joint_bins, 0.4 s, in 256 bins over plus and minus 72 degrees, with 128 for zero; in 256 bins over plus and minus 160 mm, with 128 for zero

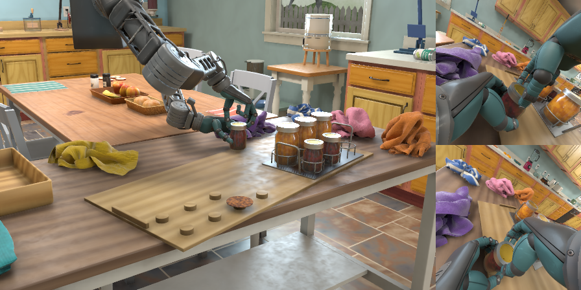R joints 27 58 -61 129 13 -77 78, 424 -202 99, 1 1 -100, 99 -15 0, 49, tips 7 13 124, 25 77 125, 7 78 125, -10 43 56. L joints 36 4 -101 82 141 67 -8, 420 -200 47, 45 -78 -43, -87 -49 -3, 52, tips 14 -13 124, 21 -80 126, 4 -80 126, -12 -77 122. Torso joints 466. Base. Camera -42 -1648 496, 25 92 -30, 97 -26 1

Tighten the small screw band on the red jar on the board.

128 128 128 128 128 128 128 186 127 113 128 128 140 128 128 141 129 128 127 131 128 128 128 128 128 128 128 194 128 144 128 128 114 128 128 116 128 128 117 128 128 128 128 128
